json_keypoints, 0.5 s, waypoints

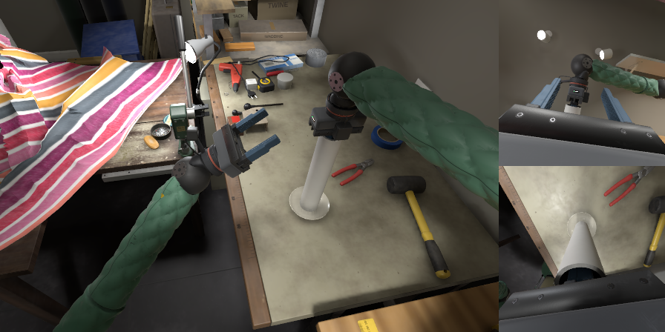R 848 70 246, 0 0 -100, 67 -75 0, 0. L 730 180 351, 61 -56 56, -68 -74 1, 77. Camera 318 -35 761, 55 34 -76, 55 -83 3
{"right": {"points": [847.6, 69.8, 366.0, 841.2, 77.5, 246.0, 854.5, 62.6, 246.0]}, "left": {"points": [655.8, 247.7, 284.5, 696.9, 144.9, 351.4, 762.3, 216.1, 350.9]}}

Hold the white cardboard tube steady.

{"right": {"points": [846.3, 69.5, 449.4, 839.8, 77.2, 329.4, 853.2, 62.2, 329.5]}, "left": {"points": [655.6, 247.7, 284.8, 696.6, 144.8, 351.6, 761.9, 216.0, 351.2]}}
